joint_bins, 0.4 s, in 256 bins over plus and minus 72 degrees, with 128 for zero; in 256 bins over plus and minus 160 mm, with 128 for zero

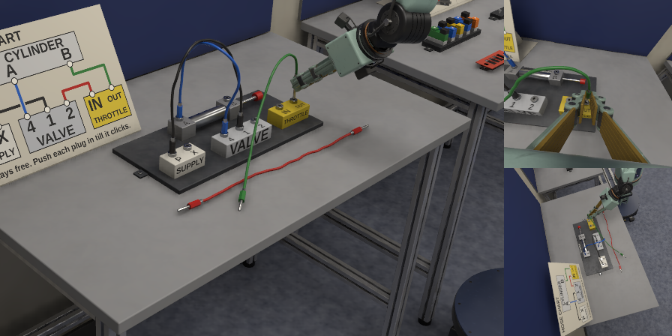R joints 31 41 128 -108 42 163, 532 -555 114, -2 -73 -69, -100 1 2, 12. Torso joints 155. Camera 1991 543 977, -65 -55 -52, -68 73 8

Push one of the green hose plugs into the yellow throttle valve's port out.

128 129 128 126 128 130 0 128
